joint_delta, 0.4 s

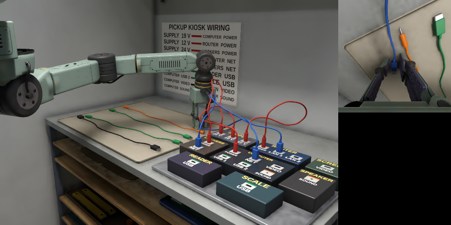R joints -26 93 89 68 93 94 72, 865 -63 825, 4 9 -99, -92 39 0, 25. Torso joints 616. Base. Camera 6 -833 1207, 64 71 -28, 74 -67 -1

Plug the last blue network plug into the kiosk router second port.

R496499499506501496498484
